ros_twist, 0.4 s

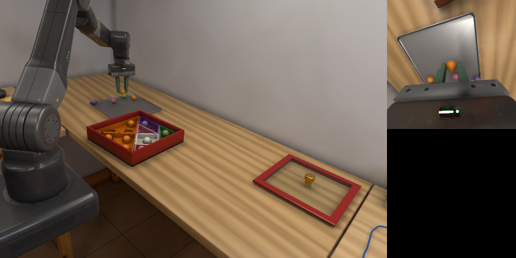R 569 367 104, 1 0 -100, -98 20 -1, 26. Base. Camera -121 -704 538, 67 59 -44, 69 -72 9

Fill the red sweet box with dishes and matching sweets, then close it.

twist: {linear: {x: -0.190, y: -0.204, z: -0.001}, angular: {x: 0.00, y: 0.01, z: -0.19}}
gripper: {position: 0.024}
cmd_vel: {linear: {x: 0.000, y: 0.000}, angular: {z: 0.000}}
